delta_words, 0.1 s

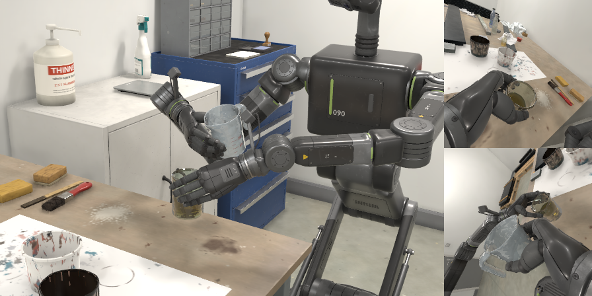R 22 444 1353, 96 14 -23, -26 34 -90, 80, tips 15 2 124, 21 102 125, 4 91 126, -13 92 122, -28 94 107. L -61 521 1219, -64 53 56, 65 -1 76, 66, tips 15 -10 125, 21 -92 127, 4 -91 125, -13 -89 121, -27 -90 109. Camera 658, 1 33 94, 100 -3 0

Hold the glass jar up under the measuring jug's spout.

R left 33 down 17 away 5 tipnear 4 cw 6 tipleft 6 close 15t504547492i500483504m500485499r500498500 L left 23 down 7 near 18 ccw 10 close 15t502457489i501512501m500521497r500506500
